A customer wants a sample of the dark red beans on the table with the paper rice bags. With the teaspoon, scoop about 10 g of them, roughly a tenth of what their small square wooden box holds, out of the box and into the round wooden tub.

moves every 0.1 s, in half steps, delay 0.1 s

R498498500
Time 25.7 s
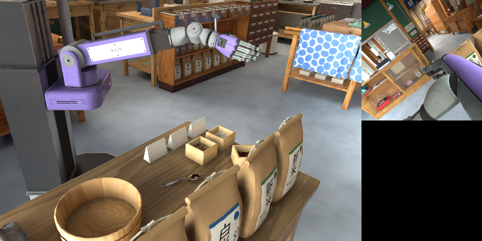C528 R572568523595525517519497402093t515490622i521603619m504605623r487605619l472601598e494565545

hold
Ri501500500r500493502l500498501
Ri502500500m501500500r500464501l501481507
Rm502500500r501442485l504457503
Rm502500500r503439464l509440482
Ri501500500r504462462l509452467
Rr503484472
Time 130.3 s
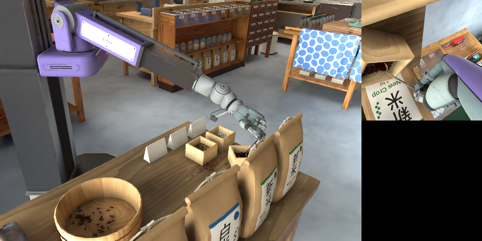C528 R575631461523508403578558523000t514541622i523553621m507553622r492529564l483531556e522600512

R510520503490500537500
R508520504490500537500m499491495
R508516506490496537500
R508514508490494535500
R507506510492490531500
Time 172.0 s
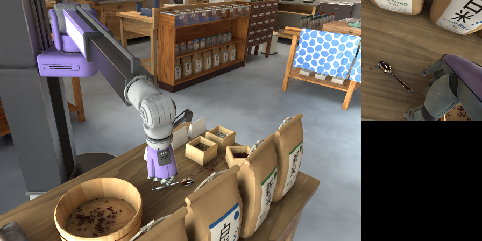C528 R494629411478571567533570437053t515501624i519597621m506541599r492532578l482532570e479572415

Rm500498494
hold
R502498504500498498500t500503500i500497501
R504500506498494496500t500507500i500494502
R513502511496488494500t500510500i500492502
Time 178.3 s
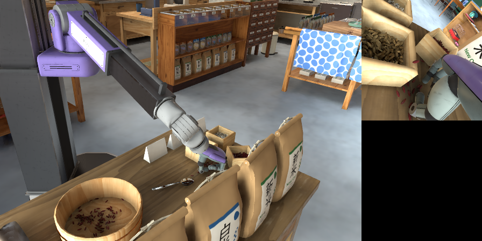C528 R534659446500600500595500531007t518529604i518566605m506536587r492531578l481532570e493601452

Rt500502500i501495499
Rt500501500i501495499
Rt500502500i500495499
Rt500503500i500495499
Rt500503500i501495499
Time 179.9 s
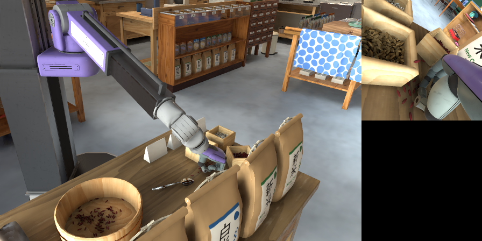C528 R534659446500600500595500531000t517541605i520551603m506536587r492531578l481532570e493601452

hold
Rt501499499i501498498
Rt501502497i501496497m500499497r500499497l501500498
Rt501503497i501496497m500498496r500499496l502499496
Rm500498496r500499496
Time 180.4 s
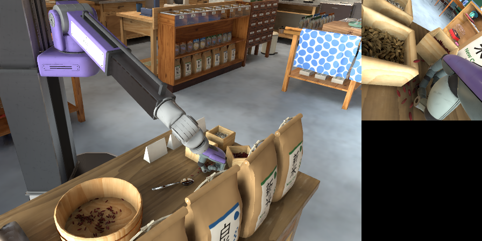C528 R534659446500600500595500531000t517540604i521550602m506535585r492531577l482532569e493601452

Rm500498496r500499496l502499496
Rm501498496r500499496l501499496
Ri500497498m501499496r500499496l501500496
Rm500499496r500499496l501500497
R500496500m500499496r500499496l501500498
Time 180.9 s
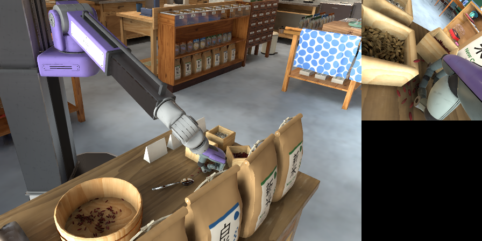C528 R534659446500600500595500531000t517540604i521549601m507533579r492529571l483530562e493601452

R500492500500500498500m500499496r500499496l501500498
R498486502500498498500m500500497
R498482502r500500497l500501499
R498480502m500501498
R500478500
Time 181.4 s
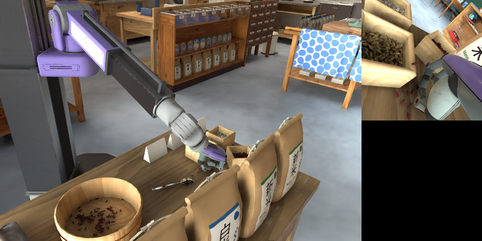C528 R534657446500600500595500532000t517540604i522549601m507532574r492528567l483531559e493600452

R500476500t501502499i499501500r499501498
R500476500m500501503r499501501l501500503
R500482500m500501505r499501503l500500505
hold
R498496502i500500499
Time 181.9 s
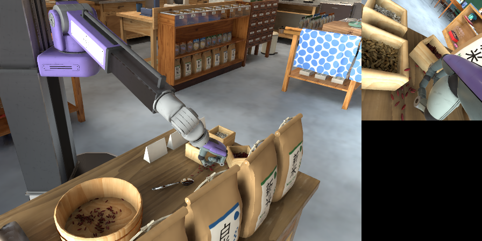C528 R534652446500600500595500532000t517540604i521551602m507533575r492529569l483531561e493595452

R498498502m500500501
Rr500500499
R500498500
R498498496t500500499i500501500m500500502r500500501l501501502
R495500490t500496502i499505502m500501505r500501503
R493504480t500494500i498508503m499503508r500501506l500500502
R493506474t500495501i498508503l500500502
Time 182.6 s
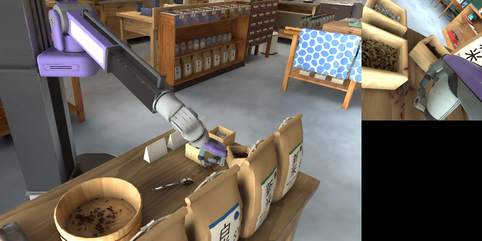C528 R534652446500600500595500532000t517540604i521553601m507533579r492530572l483531563e492595451

R492506470t500497499m500501503r500501504l499501506
R492508470500502500500m500500502
R493512476t500499500m500500501l500501504
R495518486
R498516496
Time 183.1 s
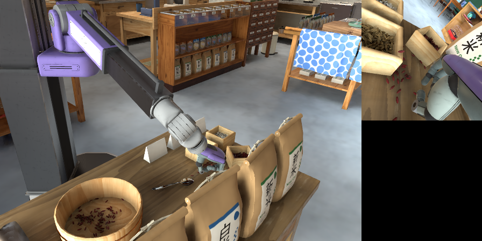C528 R533654439500600500595500531000t517534604i519561605m506536587r492531578l482532570e491597445

R498512500
R498506500
hold
hold
hold
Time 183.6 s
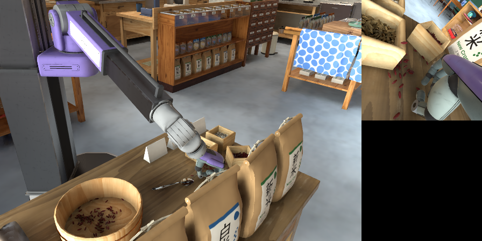C528 R532657438500600500595500531000t517534604i519561605m506536587r492531578l482532570e491600444

R500498502
R500500502
R500504502
R500506502
R500506502
R500504502500498500500
R500504502
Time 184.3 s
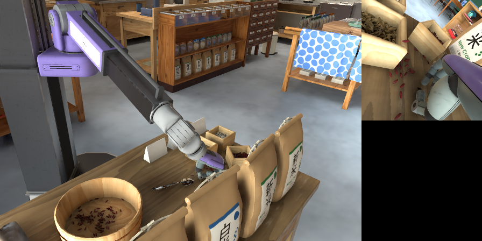C528 R532659438500600500595500531000t517534604i519561605m506536587r492531578l482532570e491601444

R498506502
R498498500
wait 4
Ri500501500
Rt500502500i500499500
Rt500505500i500495499
hold
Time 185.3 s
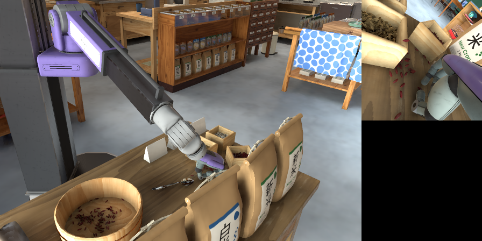C528 R532659438500600500595500532000t517534604i519561604m506536587r492531578l482532570e491601444

Ri501495499
Rt500502500i501495499
hold
Rt500502500i500496499
Rt500502500i500495498
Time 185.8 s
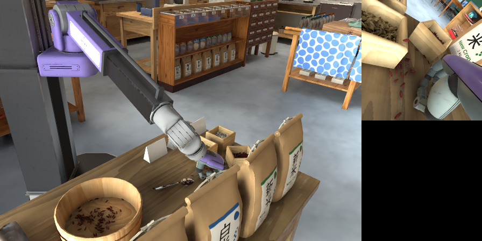C528 R532659438500600500595500532000t517540604i520553603m506536587r492531578l482532570e491601444

Rt500503500
hold
Rt500503499
Ri500498499
hold
Rt501503499
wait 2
Rt501500498
R500496502t501502497i501496497m500499497r500499497l501500499
R500492502t501505495i501494495m500498496r500499496l501499496
R500488502t501506496m500498496r500499496
R498484500500502502500m500498496r500499496l502499496
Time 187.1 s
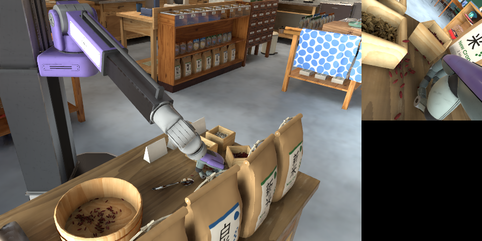C528 R532659438500600500595500532000t517540604i520550602m506535585r492531577l482532569e491601444

R498480500i500495497m501498496r500499496l502500496
R500478500500500500500m501499496r500499496l501500496
R500478502t501504498i499499499m500499496r500499496l501499496
R500480502t501501499i500501500m500499496r500499496l500499497
R498486500m500500497r500499496l500500499
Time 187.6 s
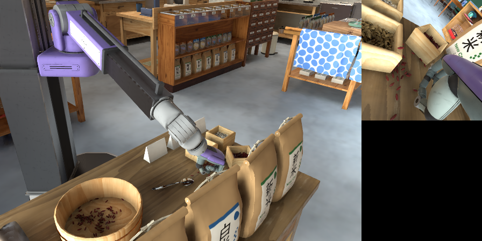C528 R532654438500600500595500531000t517540604i520550601m507533578r492529571l484531562e491597444

Rt500501499m500501499r500500497l500501501
Ri500500499m500501501r500501499l500501503
R500498502
Rm500501502r499501500
Ri500499500l500500502
R500496500
R500488502r500500499
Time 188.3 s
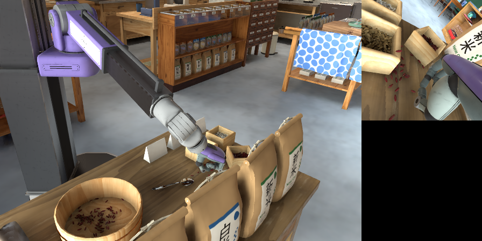C528 R532653438500600500595500531000t517540603i520552601m507534578r492530570l483531562e491596444

R502476502t501502499i500498500
R504454504r500500499
R510436507
R521428517500506500500
R533432526500512500500i500499499
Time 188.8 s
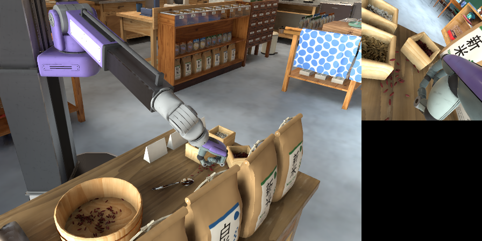C528 R533645439500600500595500531000t517540604i520551602m507534578r492530570l483531562e492589445

R550448537500522500500
R565466547500526500500i500500499
R573482552500526500500
R575490552498520500500
R571496546498512498500i500499500
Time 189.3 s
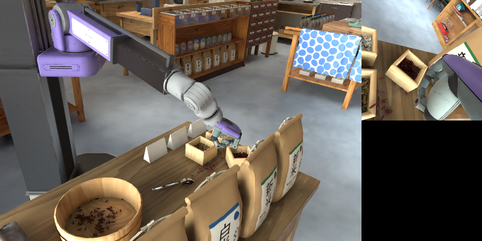C528 R544634446499600501599501517000t517540604i520552601m507534578r492530570l483531562e501579457

R566502540
R550504529
R531502518
R515500511
hold
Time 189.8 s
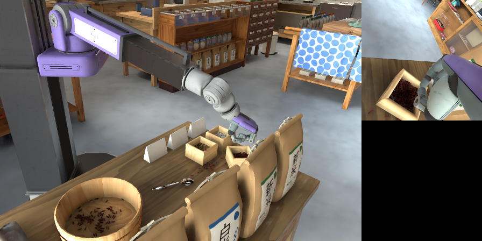C528 R560634456500600500600500510000t517540604i520552602m507534578r492530570l483531562e513580465

hold
hold
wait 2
R498496498
R496496498
hold
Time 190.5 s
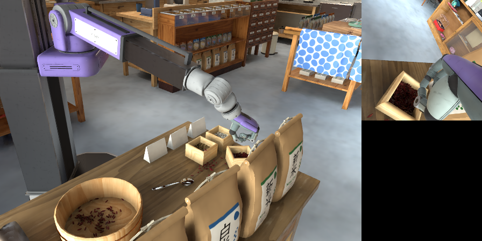C528 R561634456500600500600500510000t517540604i520552602m507534578r492530570l483531562e514580466

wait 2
Rt500501500i500500502m500500501
Rt501493508i498511512m499503508r500500499
Rt500477517i497529519m498518532r500500502l501501502
Rt499461517i500543515m497547543r500501503l500500504
Rt500460510i504539505m498566533r500501503l500501506
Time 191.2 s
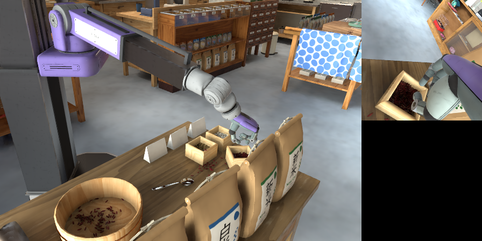C528 R560634456500600500600500510004t518532612i518563614m506538590r492530571l483531563e514580465

Rt500475503i506523499m500552514r500501503l499501506
Rt499487499i505510498m502527501r499501503l500501505
Rt499494499m502509499l500501502
Rt498496499r500500502l500501502
R500502502
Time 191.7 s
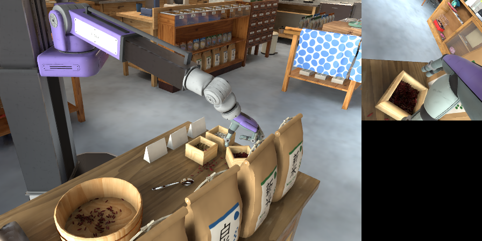C528 R561634456500600500600500510093t516492622i524603619m506603623r491532577l482532570e514580465

R500510502
R500520500
R498528500l501500500
R498532500502500500500
R500530500
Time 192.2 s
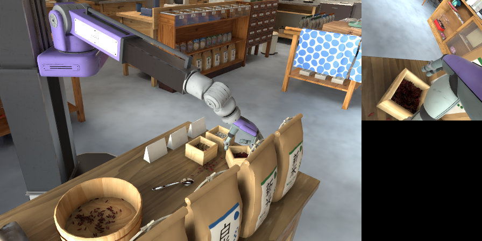C528 R561639456500600500600500510093t515490622i524603619m506604623r492532578l482532571e514583465

R500526500
R500524500
R498522502
R498516502
R498508502
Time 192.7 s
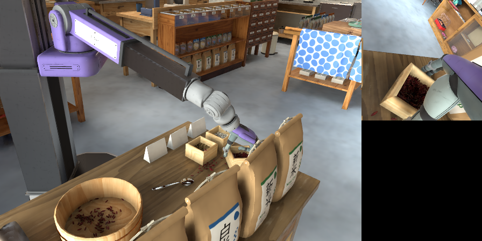C528 R561645456500600501600500510093t515490622i524603619m506604623r492532578l482532570e514589465

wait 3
Rt500505500i500497501m500497500
Rt500506500i500496501m500496499
Rt500506500i500496501m500496500
Rt500506500i500501500m501495500
Rt500505500i500503499m501494500
Rt500501500
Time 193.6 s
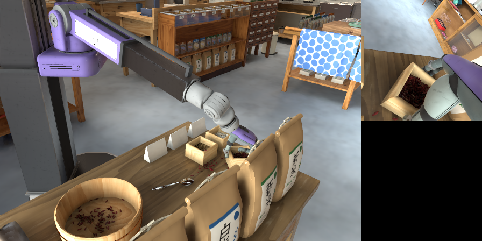C528 R561646457500600501600500510089t515496622i524600620m506600623r492532578l482532570e514590465

Rm500495500
Rt500505501i500498501m500498501r500500499
Rt500514501i499495502m500495501r500499496l501499497
Rt500521500i499492502m499492500l501499496
Rt500521500m499490500r500499496l502499496
Ri500493502r500499496l502500496
Rr500499496l502500496
